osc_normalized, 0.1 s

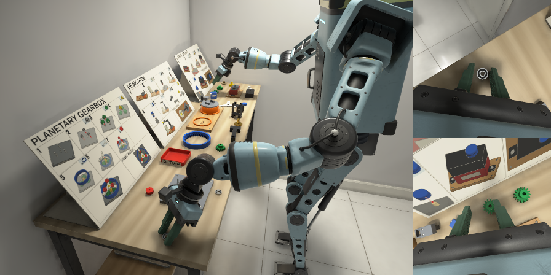R 599 -471 86, 53 -13 -84, -25 -97 0, 45. L 459 663 16, 37 39 -84, 71 -70 -1, 31. Base. Camera 234 1082 576, 23 -84 -49, -96 -27 0

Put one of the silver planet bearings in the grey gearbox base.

[0.000, 0.000, 0.000, 0.000, 0.000, 0.000, 0.19, 0.000, 0.000, 0.000, 0.000, 0.000, 0.000, 0.83, 0.000, 0.000, 0.000]
